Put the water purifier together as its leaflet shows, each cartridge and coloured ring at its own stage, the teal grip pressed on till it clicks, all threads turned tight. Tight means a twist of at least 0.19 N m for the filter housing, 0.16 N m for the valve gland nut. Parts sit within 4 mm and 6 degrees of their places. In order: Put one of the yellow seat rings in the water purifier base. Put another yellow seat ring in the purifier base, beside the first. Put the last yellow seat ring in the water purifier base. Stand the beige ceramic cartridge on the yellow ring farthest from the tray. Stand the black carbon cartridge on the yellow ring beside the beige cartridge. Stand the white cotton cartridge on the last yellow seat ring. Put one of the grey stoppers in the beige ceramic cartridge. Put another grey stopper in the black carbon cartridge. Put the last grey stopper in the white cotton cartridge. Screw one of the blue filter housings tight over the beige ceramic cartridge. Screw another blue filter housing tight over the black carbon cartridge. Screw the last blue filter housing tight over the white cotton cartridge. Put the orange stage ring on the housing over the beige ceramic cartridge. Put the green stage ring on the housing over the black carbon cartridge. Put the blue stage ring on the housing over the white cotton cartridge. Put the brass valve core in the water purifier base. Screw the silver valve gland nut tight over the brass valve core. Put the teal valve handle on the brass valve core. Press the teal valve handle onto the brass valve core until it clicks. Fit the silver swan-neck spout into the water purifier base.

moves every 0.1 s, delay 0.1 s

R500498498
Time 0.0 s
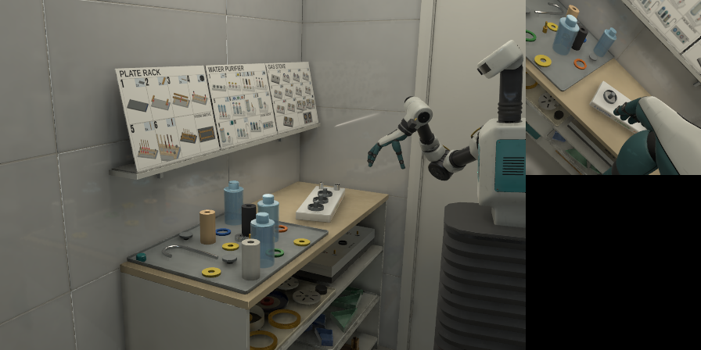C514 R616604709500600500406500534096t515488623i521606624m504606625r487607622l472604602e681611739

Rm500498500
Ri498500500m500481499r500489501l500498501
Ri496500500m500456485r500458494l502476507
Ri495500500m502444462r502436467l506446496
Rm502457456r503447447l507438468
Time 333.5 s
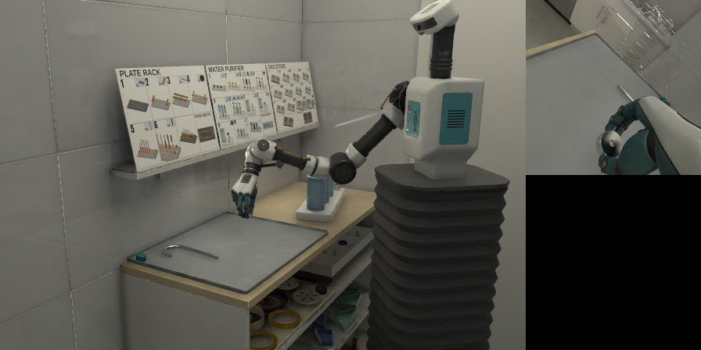C514 R491638684499600501460501408031t514523624i524568626m506569625r490543556l478542551e577606705

R531463535500501499500
R528461535
R525460535500501500500
R521457533
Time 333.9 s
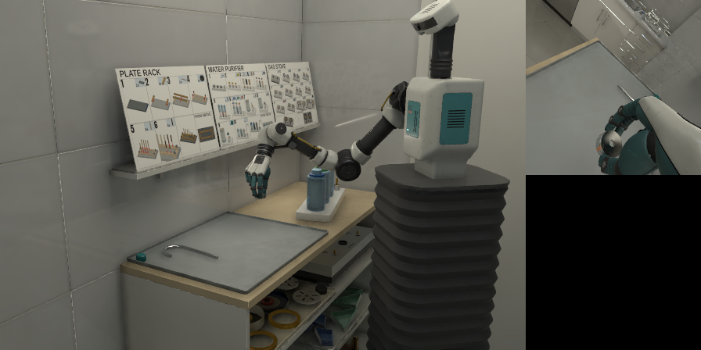C514 R503624698500600501459501409031t514523624i524568626m506569625r490543556l478542551e584604726

R516455532500501499500
R511457527500501499500
R505464521
R502474513499501500500t503519496
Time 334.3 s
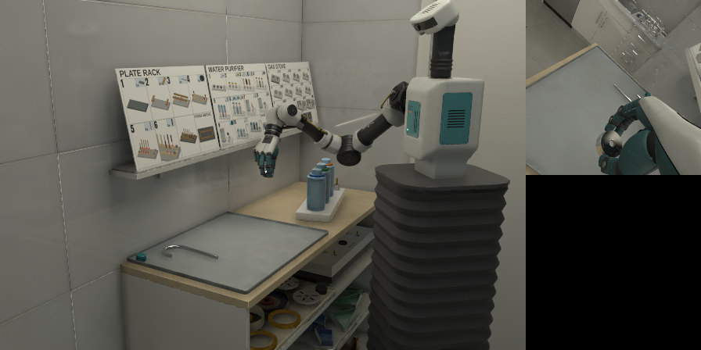C514 R508608710500600502457501410031t514523624i524568626m506569625r490543556l478542551e587592743

hold
hold
hold
R501498499
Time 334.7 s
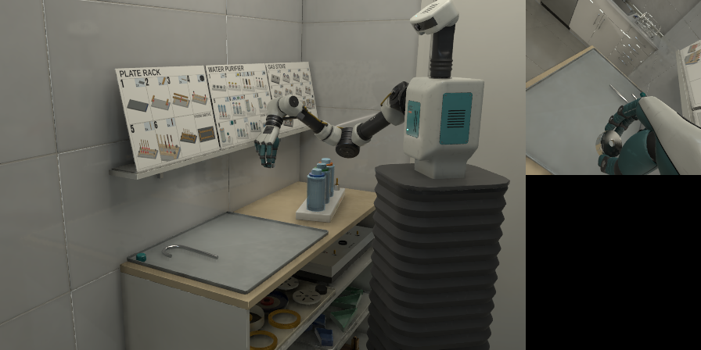C514 R508603712500600501457500410031t515523625i524568626m506569625r490543556l478542551e587589745

B500500499
B499499492
B499497480
B498494465
B496492451
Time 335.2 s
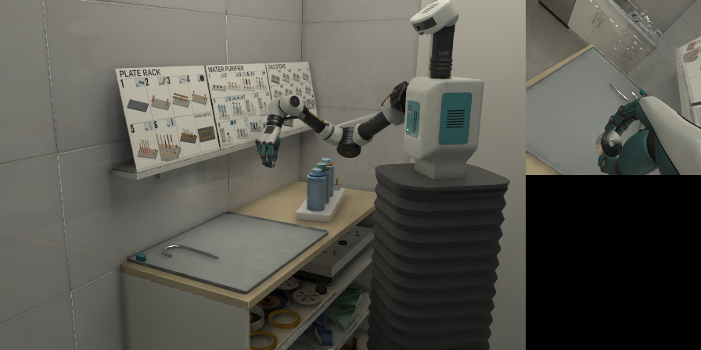C514 R511603718500600501453501412031t515523625i524568626m506569625r490543556l478542551e593589749

B495490440
B495489432
B495489427
B494489425
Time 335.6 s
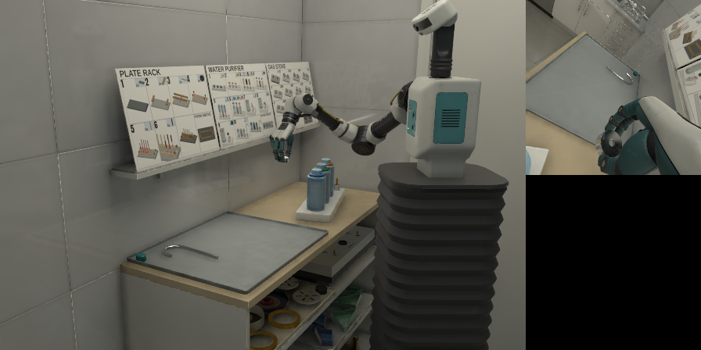C514 R528603745500600501438500421031t515523625i524568626m506569625r490543556l478542551e615589760

B494489427
B494489431
B495490439
B496492450
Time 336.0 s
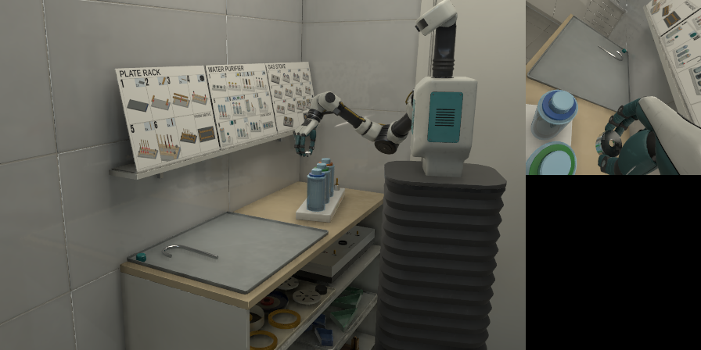C514 R552603769500600501423500436031t515523625i524568626m506569625r490543556l478542551e640589767

B498495464
B499497478
hold
hold
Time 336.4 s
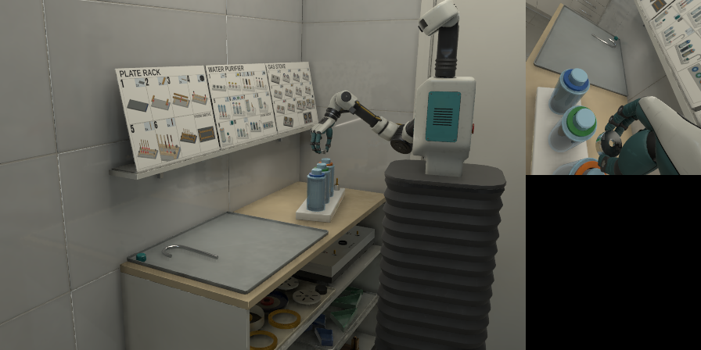C514 R565603779500600501418500443031t515523625i524568626m506569625r490543556l478542551e649589768

hold
hold
hold
hold
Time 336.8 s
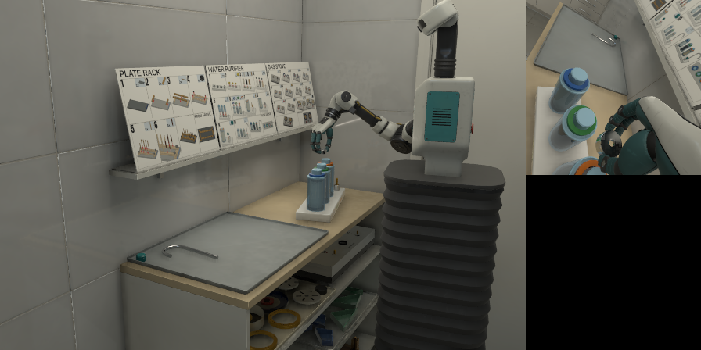C514 R564603779500600501418500443031t515523625i524568626m506569625r490543556l478542551e649589768

hold
hold
R508491505500497500500
R516483514500493500500
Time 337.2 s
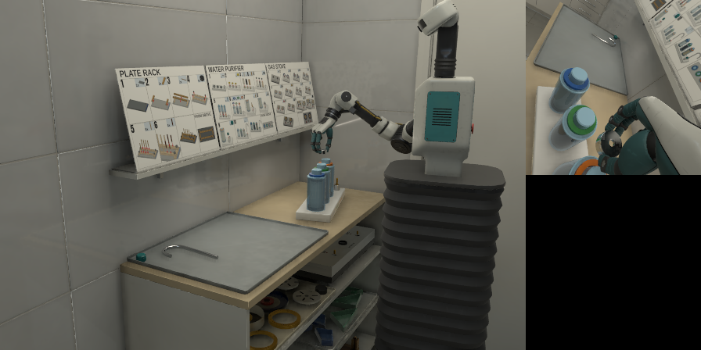C514 R565603779500600500419500442031t515523625i524568626m506569625r490543556l478542551e649588769

R526478527501490500500
R531481534501488500500
R533490542500487500500
R531503544500488500500
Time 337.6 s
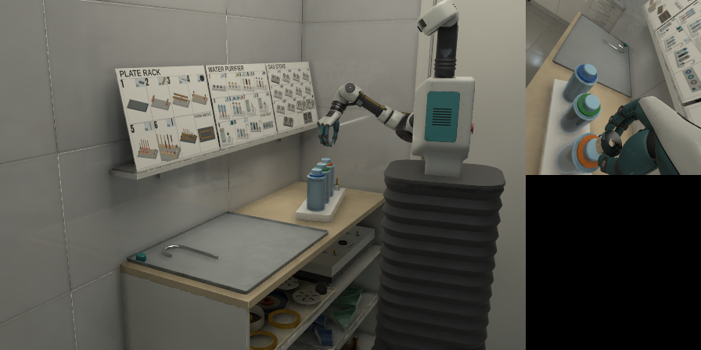C514 R576596793500600501428501430031t515523625i524568626m506569625r490543556l478542551e656576776

R525519541500490500500
R519533535501493500500t501518495m499492498
R513545525500495500500
R510551517501497500500
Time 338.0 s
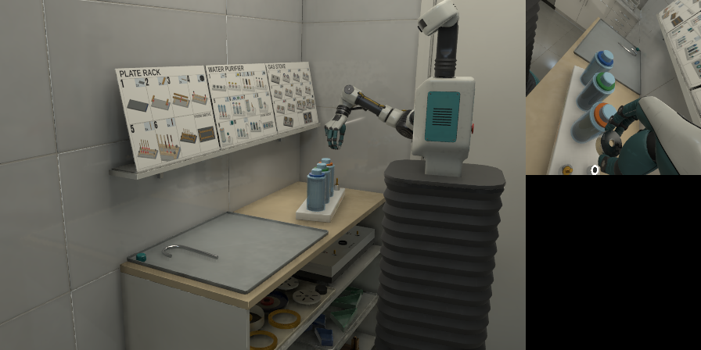C514 R584608808499600501436500423031t515523624i524568626m506569626r490543556l478542551e654577776

R506554509501498500500
R504552505
R502544502501499499500
R501532500
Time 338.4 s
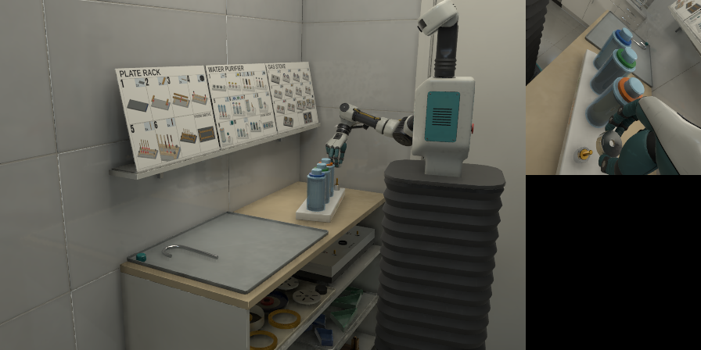C514 R586630811499600501438500422031t515523624i524568626m506569626r490543556l478542551e650584772

R500516498
R501505498
hold
hold
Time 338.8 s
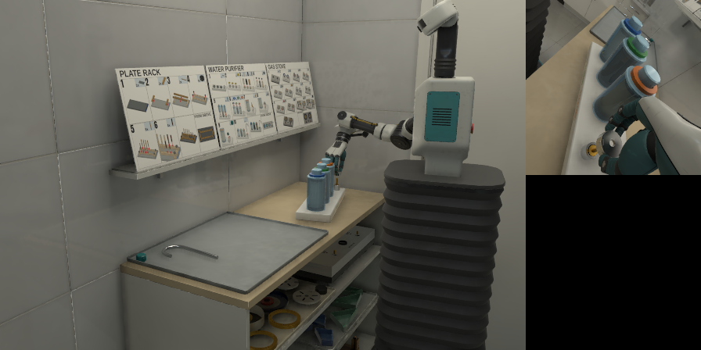C514 R586634811500600502438501421031t515523624i524568626m506569626r490543556l478542551e649586771

hold
hold
R500500499
R501503499499500501500
R501504498
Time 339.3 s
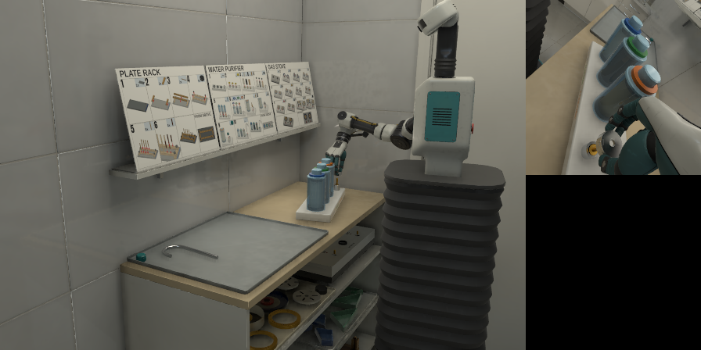C514 R586635812499600501438501421031t515523624i524568626m506569626r490543556l478542551e648586770

R501504499
R501504499
R500504499500500501500
R500504498
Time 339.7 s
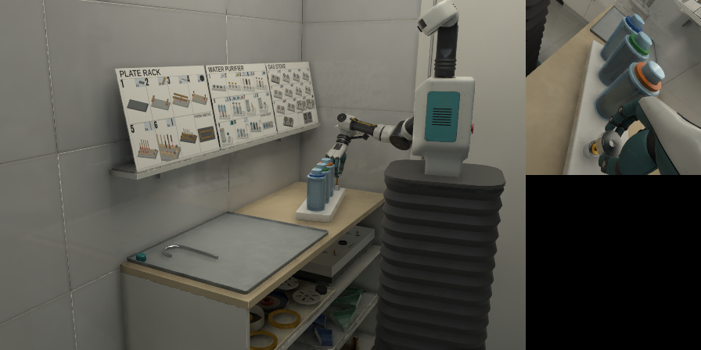C514 R586638812499600501438500421031t515523624i524568626m506569626r490543556l478542551e648586770

R501504498
R501504498
R501504498
R500504498
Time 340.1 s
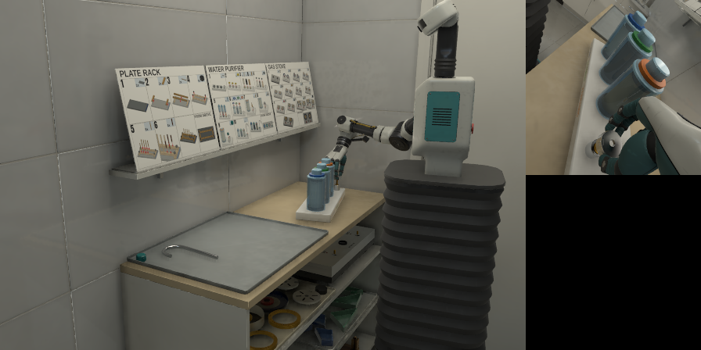C514 R586640812498600500438499421031t515523624i524568626m506569626r490543556l478542551e647587769

R500504498
R500504498
R501504499
R501504499
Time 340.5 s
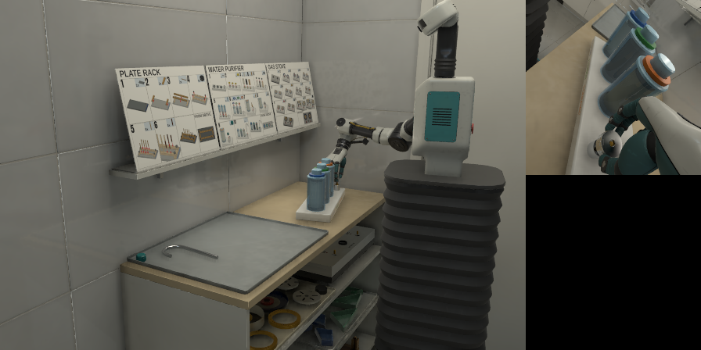C514 R586643812498600501438499421031t515523624i524568626m506569626r490543556l478542551e646588769

R501504498
R501504498
R501504498
R500504498
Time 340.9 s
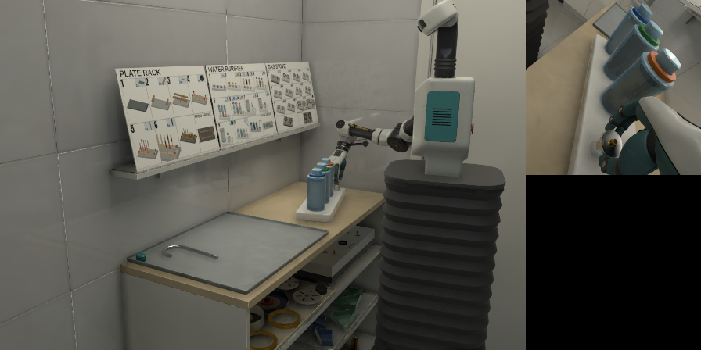C514 R586645812498600500438499421031t515523624i524568626m506569626r490543556l478542551e645588768

R500502498
R501500498
hold
hold
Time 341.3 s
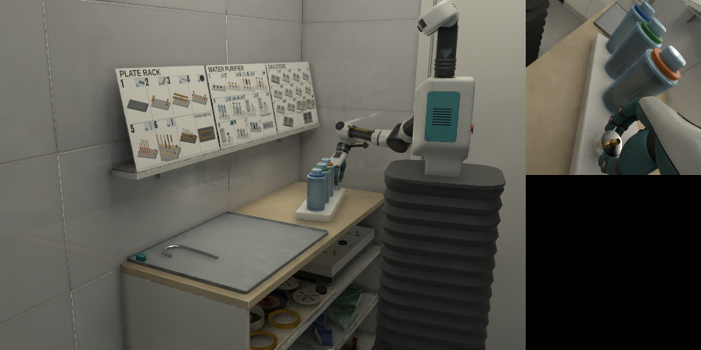C514 R586647812498600501438499421031t515523624i524568626m506569626r490543556l478542551e644588768

R501498500500516500500t502520495i499489497m500491497
R500498500500531500500t502521494
R501498499501541500500
R501498499500545500500m500490496
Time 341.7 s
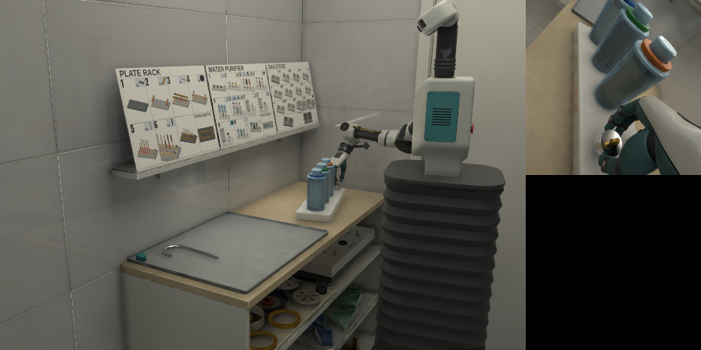C514 R586647812499600501416500446030t515524624i525568626m506569626r490543556l478542551e659589768

R500498499500545500500
R500498499500542501500
R500498499501539501500
R500498499500537501500
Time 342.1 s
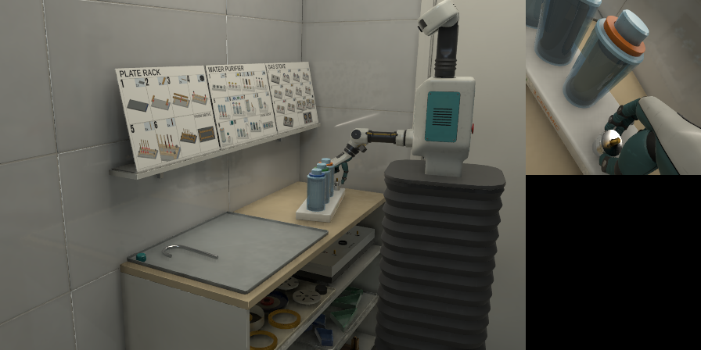C514 R586647812500600501400500501030t514524624i525568626m506570626r490543556l478542551e676586768

R499498499500538500500
R499498499500539500500t503520495i497488497m499489496
R500498500501539500500
R500498500501544500500
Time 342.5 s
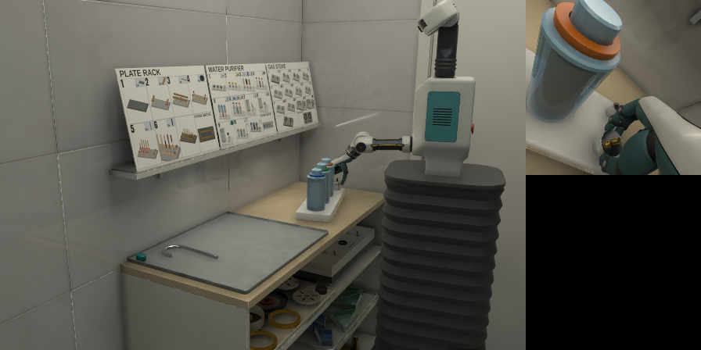C514 R586647812500600501414500551030t515524624i524569626m506570625r490543556l478542551e679593762

R500498501500552500500
R500498501500558500500
R500498501501560499500
R500498500501556499500
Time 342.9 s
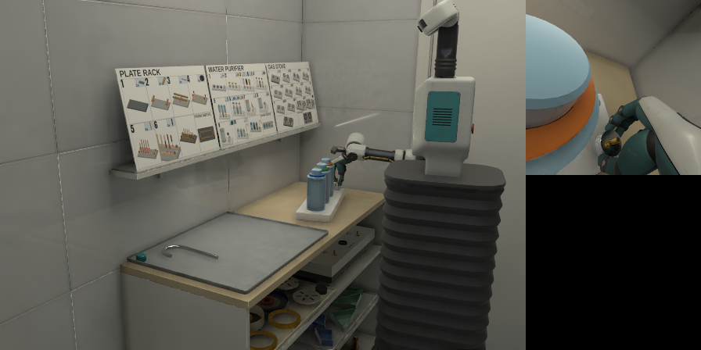C514 R586647812500600500472500596031t516523624i524568626m505568625r490543556l478542551e663609748

R501498500501548499500t501519495i499489497m500492497
R501498500501531499500t501509498i500495499m500496499
R501498499500514499500t500499500i500501500m500501500
R501498499500493499500t501498500i499503500m500503500
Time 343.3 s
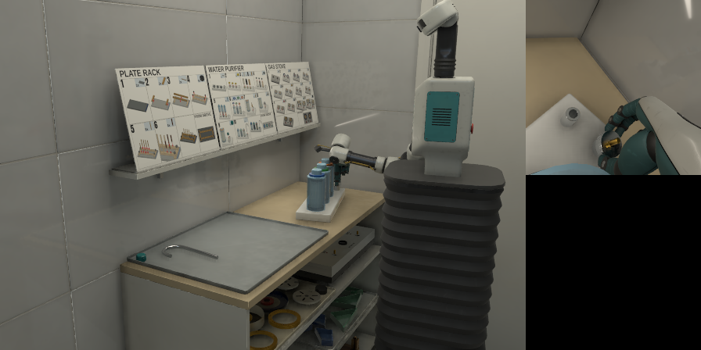C514 R586647812501600500519500598032t515522624i525568626m506569625r490543556l478542551e648613743

R502498498500475500500t501496500i499505500m500505500
R502498498500459500500i500505500
R501497498500448501500i500503500
R500497498500441501500t499500500i500503500r500498504l500498504
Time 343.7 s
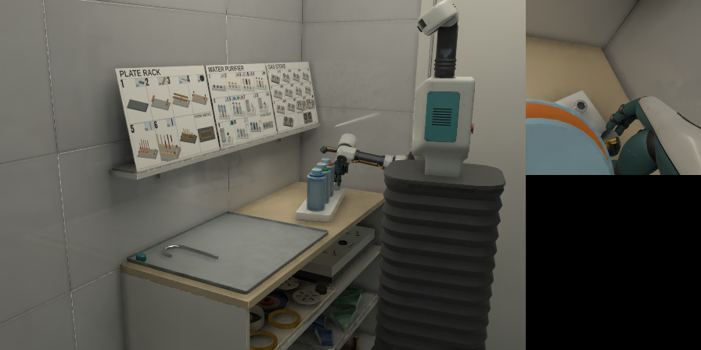C514 R587647812501600500471500596041t516518624i524574626m506574625r490543556l478542551e663609748

R500497498500439501500i500501500r500499504l500499503
R500497498500444501500t499501500m501500500r500498507l501498506
R499497498499453501500
R499497498499460501500r500500504l500500503
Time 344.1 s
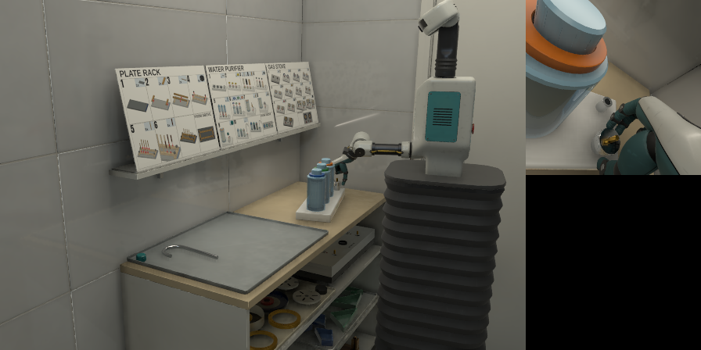C514 R587647812501600501414500551041t515519624i524575626m506574625r490541562l479539556e679593762

R499497499499462501500r500500502l500500502
R499497499500462501500r500500502l500500502
R499497499500462501500
R499497499499461500500r500500502
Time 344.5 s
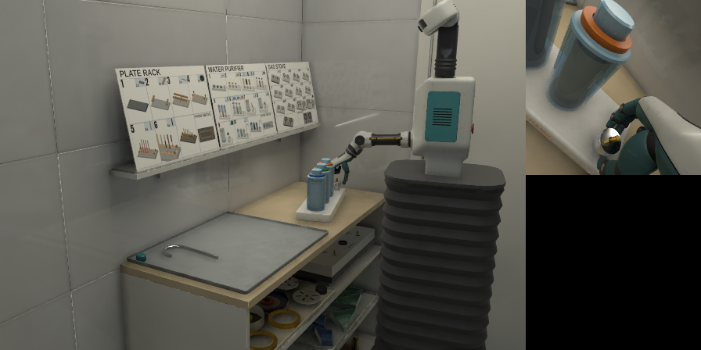C514 R587647812500600501400500502041t515519624i524575626m506574625r490541565l478539559e676586768

R499497499499459500500
R499497499499457500500t500501500i500497500m500498500
R499498499500456500500t500505500i500494500m500495500
R499498498500458500500m500499500
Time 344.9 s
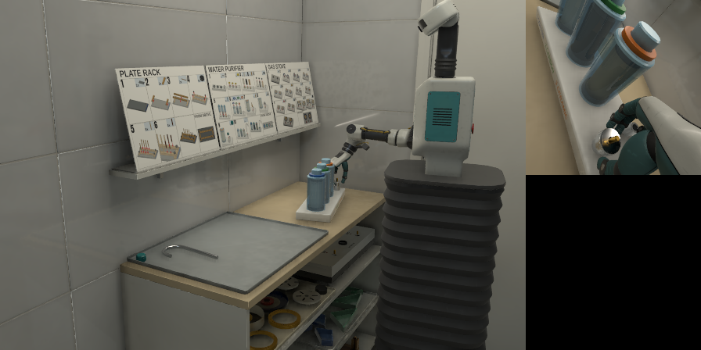C514 R586646812500600500415500447038t515520624i524574626m506573626r490541566l478539559e658589769

R500498497500469500500t500505500i499499499
R501497498500485500500t500502500i499497499m500498499l501500500
Rt500510498i499494498m500494498r500500498l501500498
Rt501516496i499490498m500491497r500500497
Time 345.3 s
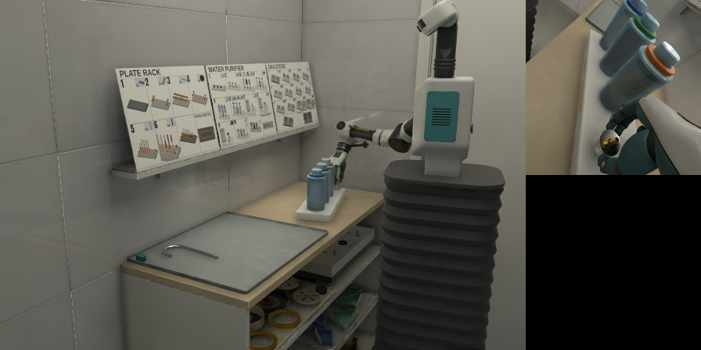C514 R586646812499600500433499426033t516523624i524571625m506571625r490541566l479539559e646588768

R501498498500500499500t500512497i499492498m500494498l501500497
Rt500512497i499491498m500493498r500500497
Rt500513497r500500497l501500498
R501498499501503500500t500513497i499492499l500500498
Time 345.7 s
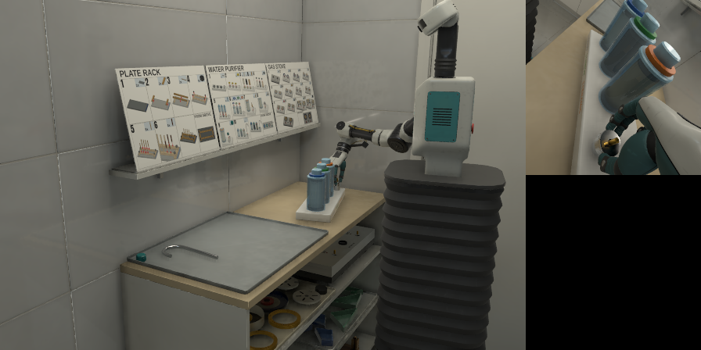C514 R586646812500600500433500426031t516524624i524569625m507570625r490541562l479539556e645588768

R502498499501516500500r500500497l500500498
R502498499501531500500l500500498
R502498499500541500500t501515496i499492498m499493498r500501497l500501498
R501498500500543500500t501516496i499491498m499492498r500501497l500501498
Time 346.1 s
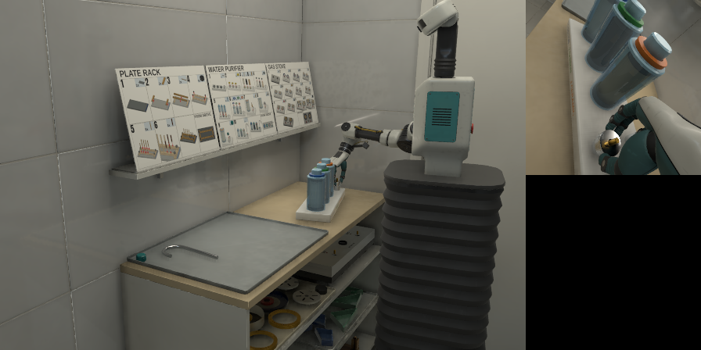C514 R586646812500600500412501453031t515524624i524569626m507570625r490541559l479540553e661589769

R501499500500543500500t502516496m499491498
R501499499500541501500r500501498l500501499
R500499499501539501500t502514497l500501499
R500499499501538500500
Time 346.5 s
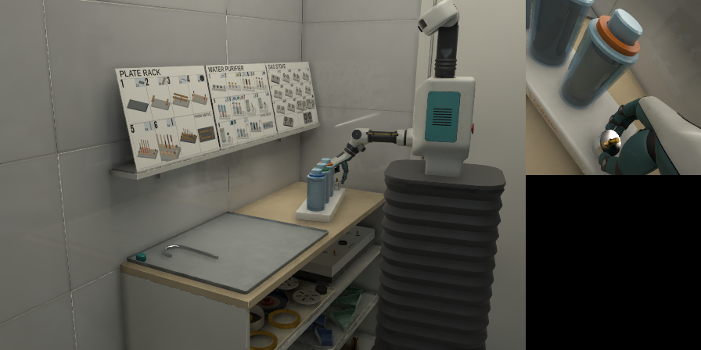C514 R586646812500600500400500507030t516525624i524570626m506570625r490542557l478541552e676586768

R500498499500538500500t501512497i499492498m500492497r500501499
R500499499500539500500t500511497i499493498m500494498
R500499499500541500500t500510498
R500499499500548500500t500506499i499496499m500497499
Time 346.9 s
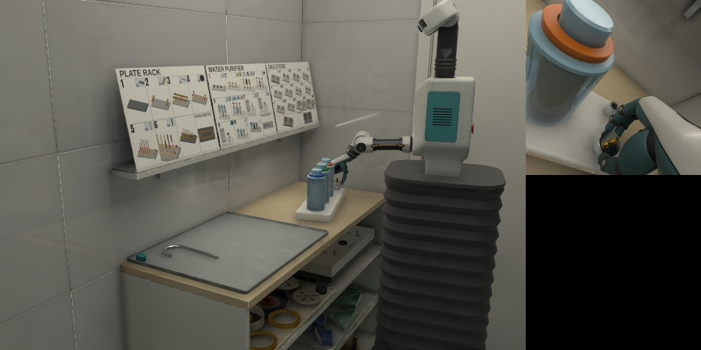C514 R586646812500600499418500557031t516524624i524569625m506570625r490543556l478541551e678593761

R501499499501555500500t501510498i499494499m500495499
R501499499501560499500t501513497i499493498m500494498
R500499499500559499500t501516496i499491498m500492498
R500499499500551499500t501515496i498491498m500493498
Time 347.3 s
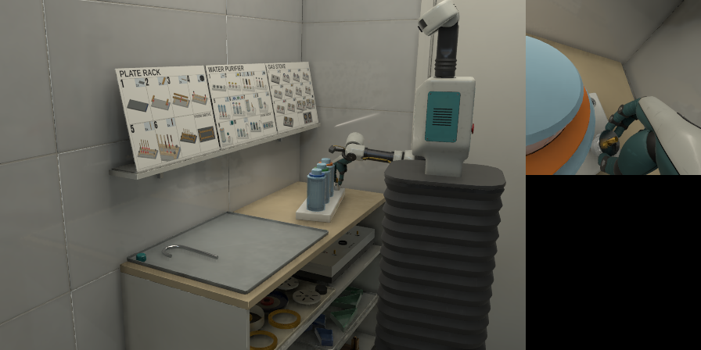C514 R586646812499600500481500598030t516524624i525569625m506569625r490543556l478541551e661610748

R500499499500541499500t501510498i499494499m500496499
R500499499500524499500t501503500i500499500m500499500
R501499499500506499500t501499500i500502500m500502500
R501499499500485500500t501497500i500504500m500504500
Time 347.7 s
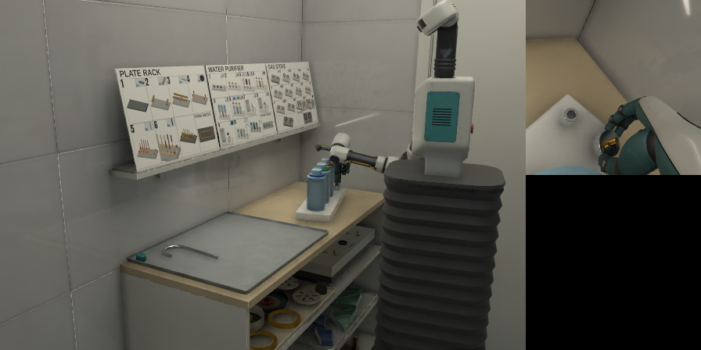C514 R586646812500600500518500598032t515523624i525569625m506570625r490543556l478541551e649613743

R501499499500468500500t501497500i500504500m500504500
R501498499501453500500t500498500
R500497499501444500500
R500497498500440500500t499499500i499501500r500500503l500500502
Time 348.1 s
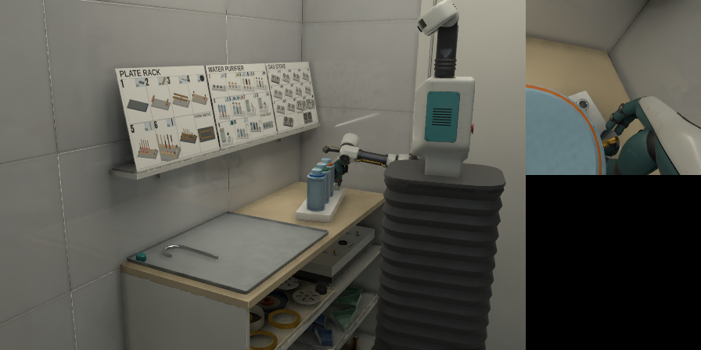C514 R587647812501600500463500593038t516520624i525573625m506574625r490543556l478541551e667607750

R499497498499441501500r500499504l500499503
R499497498499449501500m500501500
R499497499500457502500r500497504l501498503
R499497499500461501500r500498503l501498503
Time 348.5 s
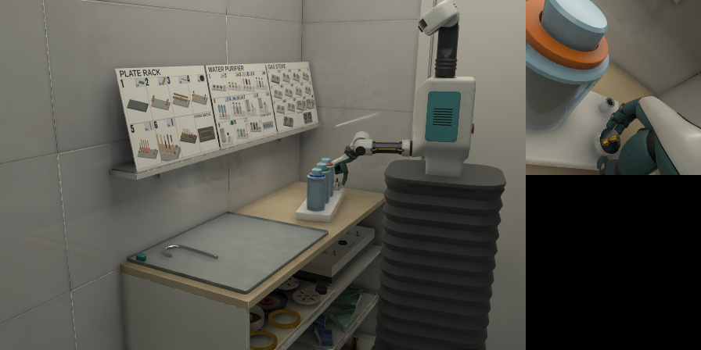C514 R587647812501600500412501547040t515520624i524574625m506574625r490541560l478540554e679591763

R499497500500461501500
R499497500500462501500r500500502l500500502
R499497500500462501500r500501501
R499497499500461500500r500501501
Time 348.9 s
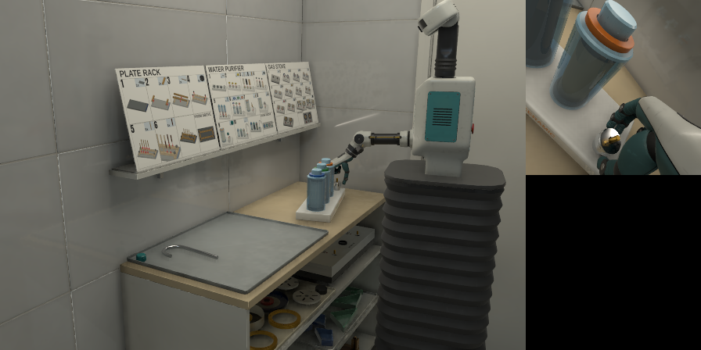C514 R587647812500600501400500496040t515519624i524574625m506575625r490540563l478539557e675586768

R499497499500458500500l500500501
R499498499500456500500t500505500m500495500r500500503l500500502
R499498499500457500500
R500498498500461500500m500498500
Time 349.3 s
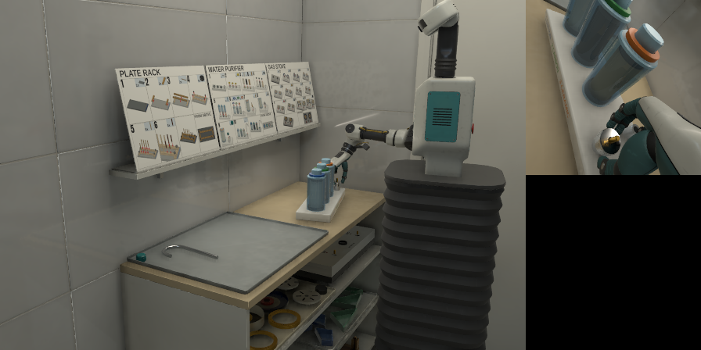C514 R586647812499600501419500442036t515523624i524574625m506572625r490540566l478539559e656589769

R501498497500475500500t500503499i500497499r499500500
R501498497t500509498i499494499m500497498r500500497l501500498
R501498498500498499500t501517495i499491498m500493497
R501497498t501511497i499495499m500495498r500500497l501501497
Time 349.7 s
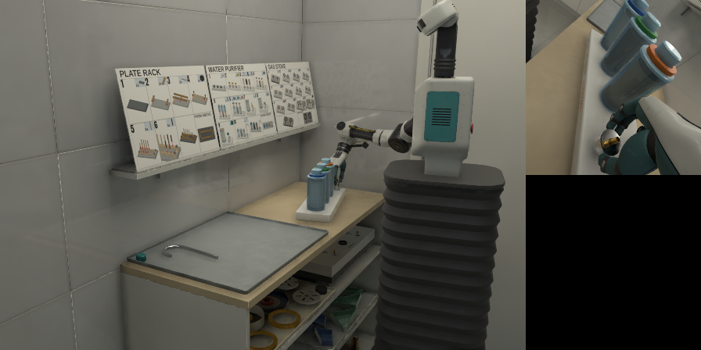C514 R586647812499600500433500425032t515525624i523571625m506571624r490540564l479539558e646589768

Rt501512498i500494500m500494499r500500497l501501497
Rt501514497i499493499m500493499r500500497
R501498498501508500500r500500497l500500498
R501498499501523500500t501517496i499492498m500492498r500500497l500500498
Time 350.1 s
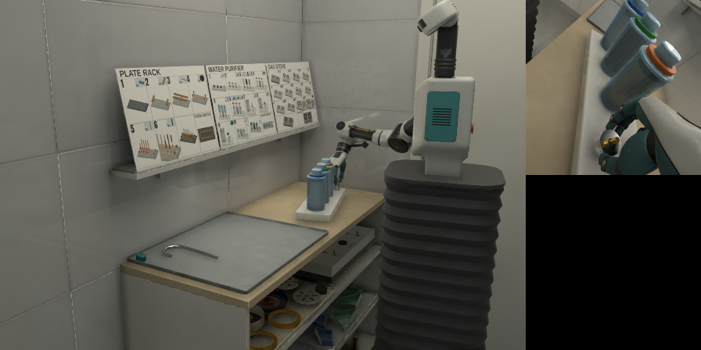C514 R586647812500600500431500427031t515524624i524570625m506570625r490540561l479540555e647589768

R501498499500535500500t502518495i499492498l500500498
R501498499500542500500t502519495i499491498m499491497r500501497l500501498
R501498499500544500500t502520495l500501498
R501498498500543500500t502519495i499490498
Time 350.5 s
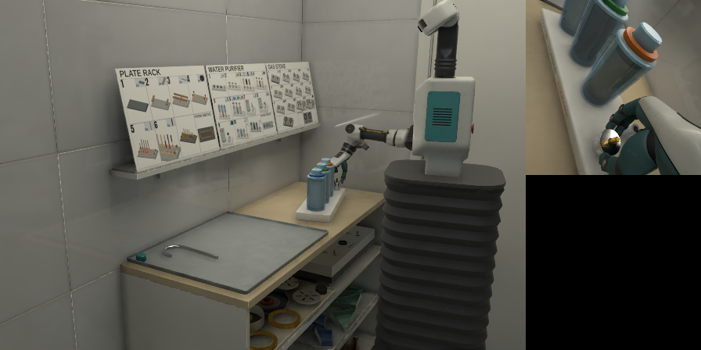C514 R587646812501600500404501472030t515525624i524571625m506570625r490541557l479541552e668588769

R500499498500540501500r499501499l500501499
R500499498501538501500
R499498499501538500500t502517496i498491498m501492498r499501499
R499498499500538500500t502516496r500501499
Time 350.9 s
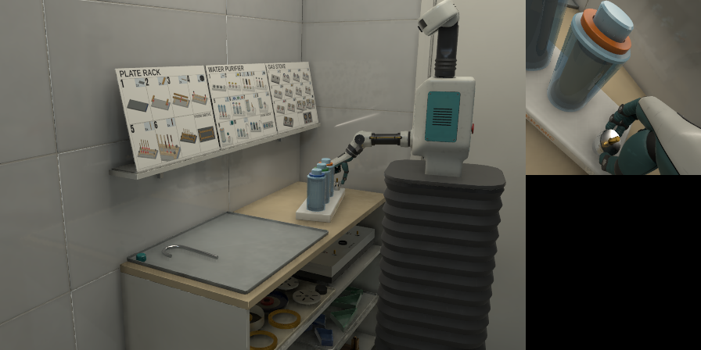C514 R587646812500600500403500525030t515525624i524571625m506570625r490542557l478542551e679587766

R499499499500538500500t502515496i498492498m500493498
R500499499501543500500t503514497i499493499m500494499
R500499500501551499500t503513497
R500499500500558499500m500495499
